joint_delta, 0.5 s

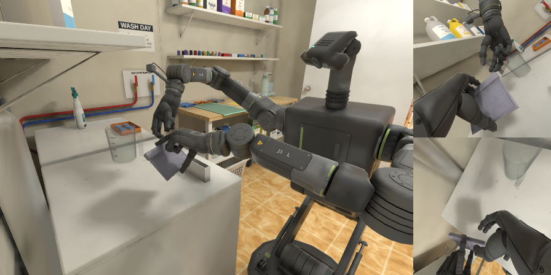R joints 1 117 22 103 -59 61 -64, 516 -342 203, 41 76 -51, 28 -63 -73, 36, tips 15 21 124, 24 72 125, 6 73 125, -10 40 66, -21 39 60. L joints 99 3 -82 87 34 -31 50, 543 -260 148, 39 -55 -74, -33 67 -67, 65, tips 15 8 124, 15 -100 125, 6 -45 62, -10 -43 56, -22 -42 50. Torso joints 172. Camera 821 221 405, -62 -71 -34, -76 66 0

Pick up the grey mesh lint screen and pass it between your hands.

R498500498508497493507501t500500500i500500500m500500500r500500500l500500500 L485501509504479498508485t500485503i500512502m500500500r500500500l500500500
